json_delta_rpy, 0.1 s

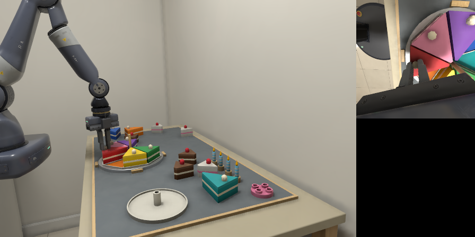R 383 77 80, 0 1 -100, 87 50 0, 14. Base. Camera 540 -864 348, 13 97 -19, 99 -15 -5

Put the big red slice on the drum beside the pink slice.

{"arm": {"grip": 0.22}}
